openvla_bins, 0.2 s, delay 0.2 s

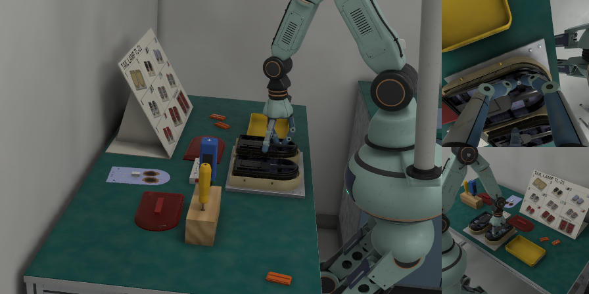R 184 -19 2066, 4 92 39, 56 30 -77, 76, tips 0 -6 146, 17 9 149, -97 56 127. Base. Camera 871, 6 -91 -40

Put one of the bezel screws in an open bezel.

128 128 128 128 128 128 136 128 128 128 130 129 129 128 128 128 128 128 128
